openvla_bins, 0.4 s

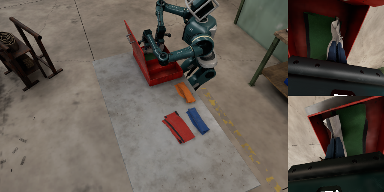R 137 -484 1935, -6 40 92, 33 87 -35, 2. L 18 -447 1909, -6 39 92, -32 -88 35, 2. Base. Camera 1319, -3 -62 -78

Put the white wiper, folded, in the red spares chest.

132 138 125 132 126 129 1 132 138 124 132 126 129 4 128 128 128
